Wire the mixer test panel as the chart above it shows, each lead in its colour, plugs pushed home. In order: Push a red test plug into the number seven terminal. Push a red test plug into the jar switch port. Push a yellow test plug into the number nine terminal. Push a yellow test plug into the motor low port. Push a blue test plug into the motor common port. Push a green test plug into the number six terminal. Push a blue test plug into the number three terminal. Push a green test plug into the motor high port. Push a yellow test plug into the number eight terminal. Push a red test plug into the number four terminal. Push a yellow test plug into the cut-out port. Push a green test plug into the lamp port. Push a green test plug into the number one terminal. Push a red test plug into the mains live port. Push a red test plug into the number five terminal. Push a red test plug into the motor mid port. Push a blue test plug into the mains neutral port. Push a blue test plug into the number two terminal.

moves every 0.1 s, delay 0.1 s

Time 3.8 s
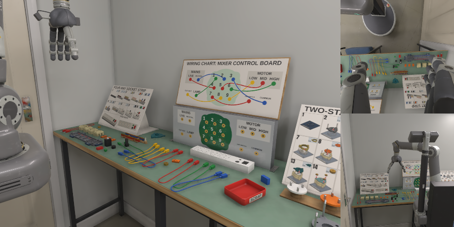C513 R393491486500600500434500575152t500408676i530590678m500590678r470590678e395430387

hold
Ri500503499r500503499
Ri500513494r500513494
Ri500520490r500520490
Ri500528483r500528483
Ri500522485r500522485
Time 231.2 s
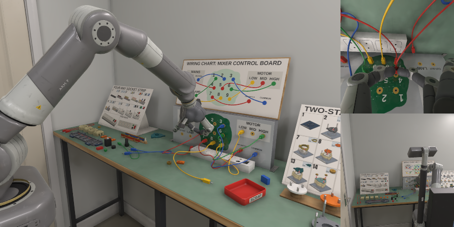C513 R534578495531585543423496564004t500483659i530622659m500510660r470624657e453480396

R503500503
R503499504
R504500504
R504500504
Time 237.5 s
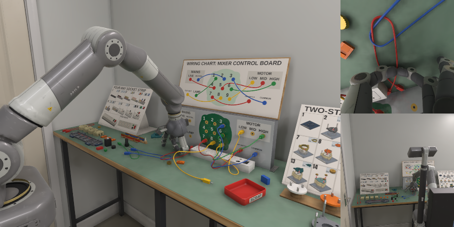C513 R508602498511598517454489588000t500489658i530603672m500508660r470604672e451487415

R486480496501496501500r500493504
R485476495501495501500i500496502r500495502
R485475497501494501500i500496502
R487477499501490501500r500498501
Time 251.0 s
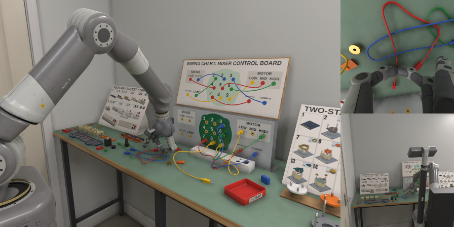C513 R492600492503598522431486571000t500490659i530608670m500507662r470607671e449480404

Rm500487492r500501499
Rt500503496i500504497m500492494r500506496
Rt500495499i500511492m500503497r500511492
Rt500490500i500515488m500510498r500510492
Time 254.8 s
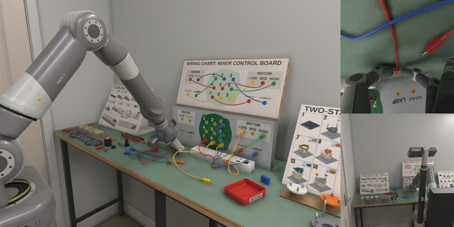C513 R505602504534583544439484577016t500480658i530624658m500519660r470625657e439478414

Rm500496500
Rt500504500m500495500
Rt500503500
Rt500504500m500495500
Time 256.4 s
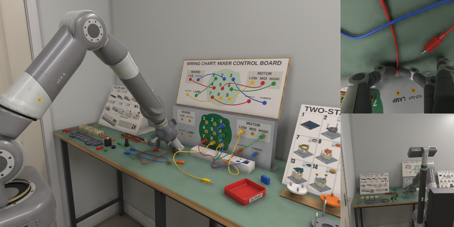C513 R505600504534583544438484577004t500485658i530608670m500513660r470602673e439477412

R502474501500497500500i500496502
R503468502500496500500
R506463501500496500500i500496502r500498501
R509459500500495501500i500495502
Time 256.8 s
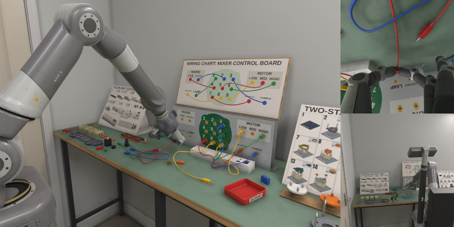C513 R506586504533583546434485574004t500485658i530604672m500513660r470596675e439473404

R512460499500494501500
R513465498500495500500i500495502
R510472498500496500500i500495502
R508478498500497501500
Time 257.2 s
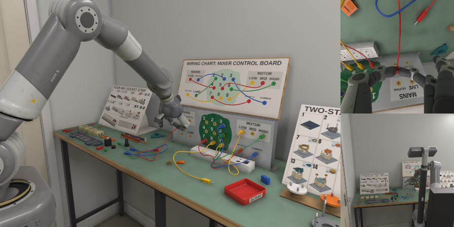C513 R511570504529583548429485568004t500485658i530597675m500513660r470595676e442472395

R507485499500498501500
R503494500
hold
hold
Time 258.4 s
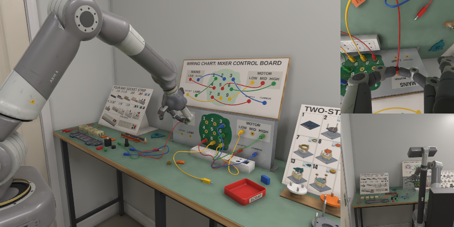C513 R513566503527583549427484567004t500485658i530612666m500513660r470613666e443472394

Ri500510492r500511491
Ri500507494
hold
hold
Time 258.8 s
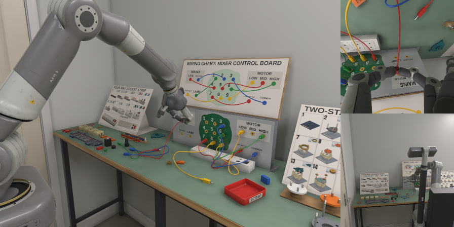C513 R513566503527583549427484567004t500485658i530625657m500513660r470626655e443472394

hold
hold
hold
hold
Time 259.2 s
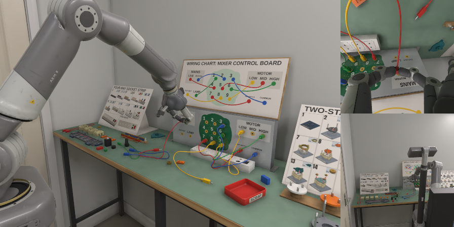C513 R513566504527583549427484567004t500485658i530625656m500513660r470627655e443472394

R505501492499499499500
R511501483498499498500
R517502475497498497500
R520504470496498496500
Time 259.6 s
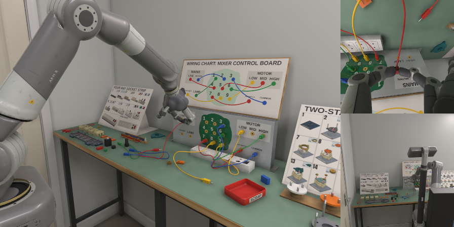C513 R517567497529584547426489566004t500485658i530625656m500513660r470627655e443472391

R523509471496498496500
R525514477497498497500
R524522495498499498500
R521525511
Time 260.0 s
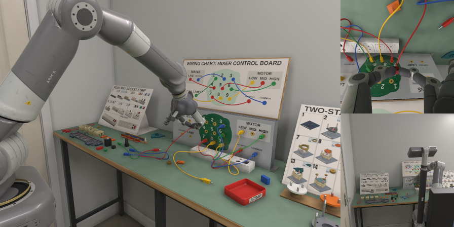C513 R528573488532584544424495564004t500485658i530625656m500513660r470627655e448474389

R515518518
R512508514
R507502507
hold
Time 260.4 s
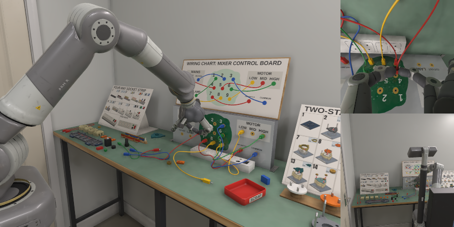C513 R533579494532584543424495564004t500485658i530625656m500513660r470627655e454480394

hold
hold
hold
R501500502500498500500
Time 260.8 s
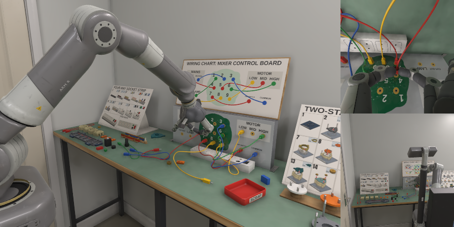C513 R533579494532584544424496564004t500485658i530625656m500513660r470627655e454480394

R502500502499497500500
R503501502499498500500
R503501503
R503500504
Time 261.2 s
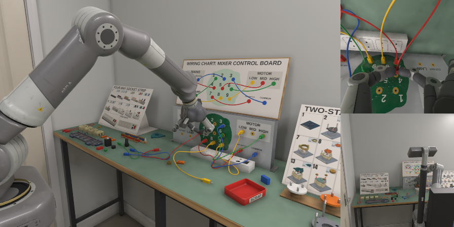C513 R534579495531585544422496562004t500485658i530625656m500513660r470627655e456482395

R504500504
R503500503
R502500502
R501499501
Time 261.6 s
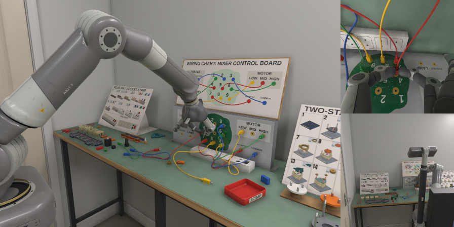C513 R536579497530585544422496562004t500485658i530625656m500513660r470627655e457483396

hold
hold
R503500504
R506501507
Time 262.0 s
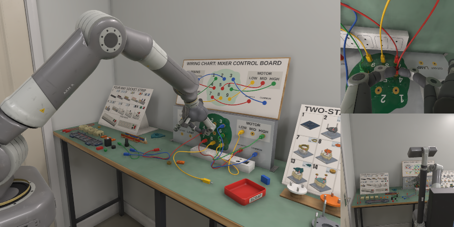C513 R536579497531585544422496562004t500485658i530625656m500513660r470627655e457483396

R508502509
R508501509
hold
Ri500501499
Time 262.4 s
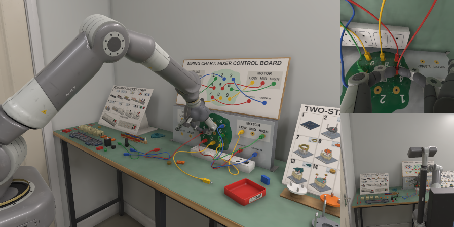C513 R538579499530585543422496562005t500485658i530625656m500513660r470627655e458485398

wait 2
R502501502t500507496m500488494
R500499499t500500501i500499501m500499500
R499499499t500498500m500501500
R498497498t500497500m500503500
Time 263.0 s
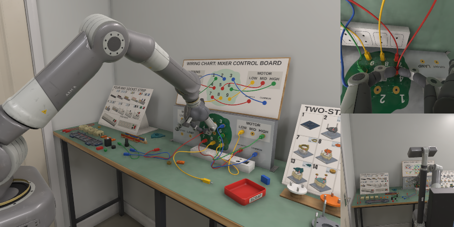C513 R538579499531585544422496562005t500485658i530626655m500513660r470627655e458484397

R494490494t500495500m500505500
R489483488t500495500m500505500r500499501
R481481478
R476483469
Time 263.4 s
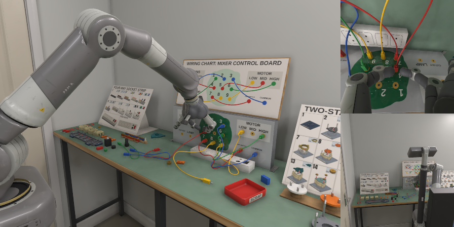C513 R534573495531584544422496562014t500480658i530625656m500518660r470626656e452478392

R478487460i500500501r500499501
R482491453
R486495450
R489496450
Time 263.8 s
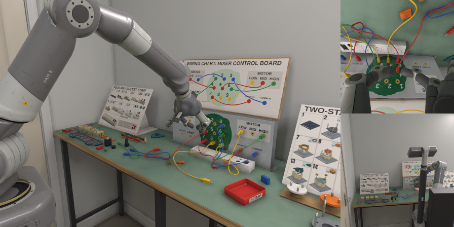C513 R525568476531584544422497562016t500479658i530625656m500519660r470625657e441468378

R491497449500502502500
R493498450500506502500
R495499458500511501500
R496501468501515501500
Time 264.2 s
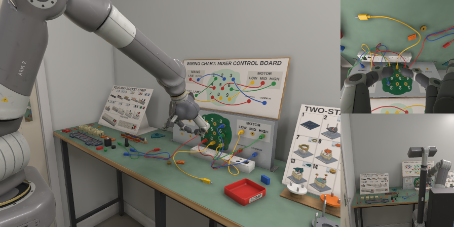C513 R521567452535584541428495569016t500479658i530625657m500519660r470625657e429463370

R499502480501518502500
R501503488501519501500
R501503493501518501500
R501502495500518501500
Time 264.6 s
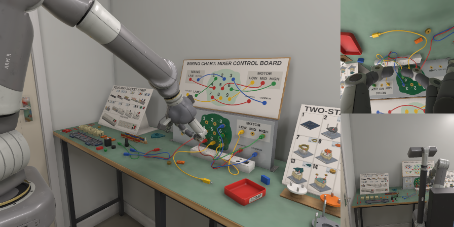C513 R522568446543584534447493585016t500479658i530625657m500519660r470625657e421460375

R502502495500519500500
R502502495501519500500
R501502495501518500500
R502503494501518500500
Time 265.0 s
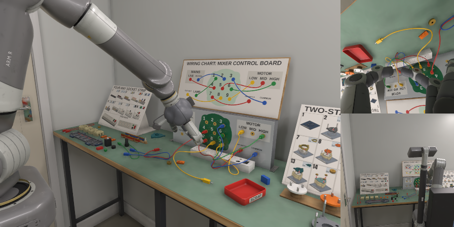C513 R522569443550584521477490597016t500479658i530625657m500519660r470625657e419460380

R502503495501519500500
R502502495501519500500
R502502495501518499500
R502503495501518499500
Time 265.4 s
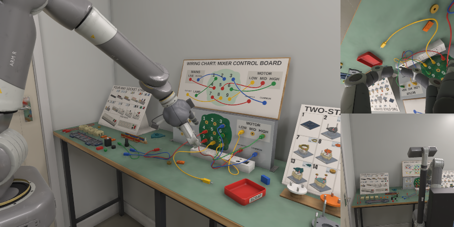C513 R524570441554584509501488599016t500479658i530625657m500519660r470625657e419460384

R502503495501519500500
R503503495501519500500
R503503495501518499500
R502505495500518499500
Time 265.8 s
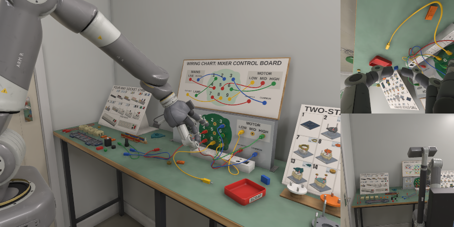C513 R525572438555583495530486595016t500479658i530625657m500519660r470625657e422462388

R502512495500518499500
R502521495501517499500
R502533496501514499500
R501541497500509500500
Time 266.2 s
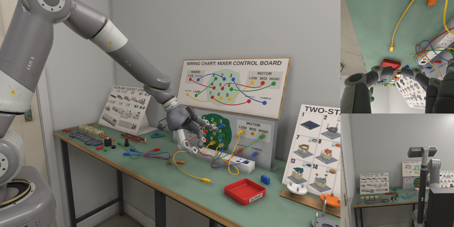C513 R526581435552583481555484582016t500479658i530625657m500519660r470625657e429466395

R501538499500505500500
R500527500e514510509
R499514499e508505502
hold
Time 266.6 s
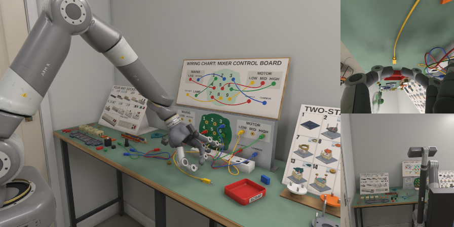C513 R526593435551583478559484579016t500479658i530625657m500519660r470625657e436470400

hold
hold
R502506499
R504513497499501500500
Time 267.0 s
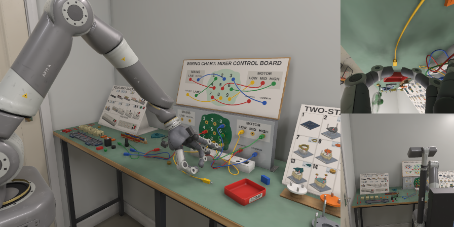C513 R526594435552583478559484579016t500479658i530625657m500519660r470625657e436471400

R505516496
R505515496
R504512496
R504509497
